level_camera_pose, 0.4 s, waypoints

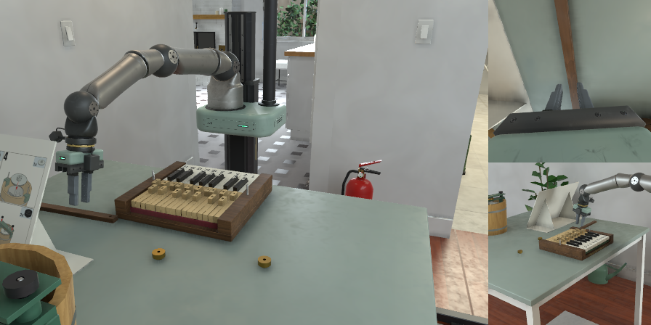R -404 418 883, -8 98 -21, 36 22 91, 28. Base. Camera 464, 0 34 94, 100 0 0
R399605471492598479536522591028 B500500500

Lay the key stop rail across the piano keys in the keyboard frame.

R398612472493598481531521593028
